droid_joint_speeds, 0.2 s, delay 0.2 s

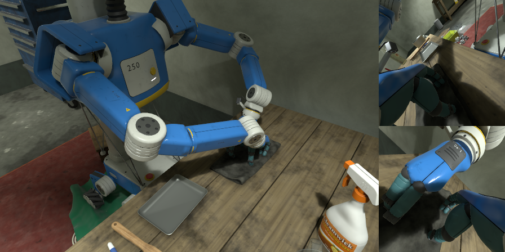R joints 66 19 -77 71 88 -43 -30, 545 132 19, 0 1 -100, 9 100 1, 60, tips 15 9 125, 21 84 125, 4 84 125. L joints 43 60 -63 104 98 -51 -57, 458 132 19, 0 -1 -100, 9 100 -1, 60, tips 15 -9 124, 21 -83 125, 4 -84 125. Torso joints 349. Base. Camera 809 -556 685, -53 62 -58, 79 61 -6

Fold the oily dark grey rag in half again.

[0.00, 0.00, 0.00, 0.00, 0.01, -0.01, 0.00, 0.37, 0.000, 0.000, 0.000, 0.000, 0.000, 0.000, 0.000, 0.000, 0.000, 0.00, -0.01, 0.00, -0.01, 0.01, -0.01, -0.01, 0.38, 0.000, 0.000, 0.000, 0.001, -0.011, 0.003, -0.005, -0.005, -0.002, -0.004, 0.000, 0.000, 0.00]
